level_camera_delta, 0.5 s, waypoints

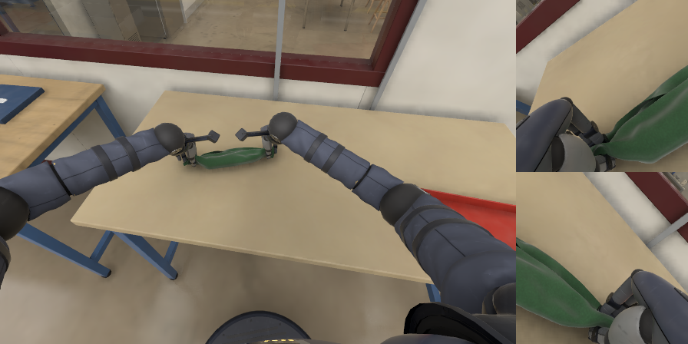R 31 568 529, 1 100 0, -16 0 99, 0, tips 14 34 126, 18 50 125, 4 48 126, -12 47 122, -28 90 109. L -210 568 495, 0 100 0, 16 0 -99, 1, tips 14 -34 125, 19 -50 125, 4 -50 126, -13 -47 122, -28 -49 109. Base. Camera 587, 0 79 62, 100 0 0

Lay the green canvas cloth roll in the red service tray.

R499472501503499501501t503527490i501486494m501493497r500500500l500500500 L500471499501500501499t503474490i500514495m500507497r500499500l500499500 B500500500
